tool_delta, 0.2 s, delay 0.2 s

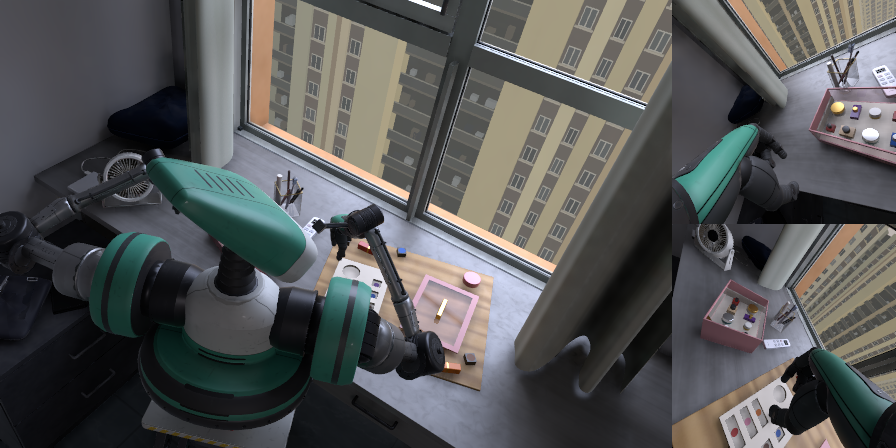R 133 1031 1043, 0 100 0, -25 0 97, 22, tips 15 21 124, 16 73 125, 6 44 74, -10 40 66, -22 39 60. L -285 1015 1146, 1 100 0, -1 0 -100, 23, tips 15 -21 124, 15 -73 126, 7 -44 74, -10 -40 66, -22 -39 60. Base. Camera 2046, 8 67 74, 99 -13 0

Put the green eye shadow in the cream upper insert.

R490469521500500465499t500500500i500500500m500500500r500500500l500500500 L500500500500500500501t500500500i500500500m500500500r500500499l501500500 B500500500
